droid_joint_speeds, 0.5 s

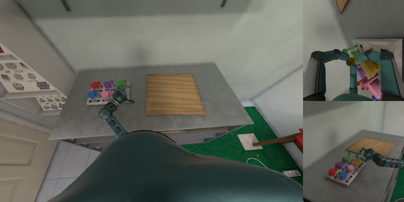R joints -31 14 90 -90 -73 -63, 612 83 90, 87 -24 -44, -11 77 -63, 22, tips 0 -21 136, 15 8 134, -18 10 136. Torso joints 625. Base. Camera 98 -15 689, 53 -11 -84, -21 -98 0

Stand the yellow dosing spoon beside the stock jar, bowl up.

[0.00, 0.00, -0.05, -0.03, 0.00, 0.04, 0.83, 0.000, -0.008, 0.003, 0.003, 0.001, 0.001, -0.009, 0.004, 0.005, 0.000, 0.000, 0.000, 0.000]
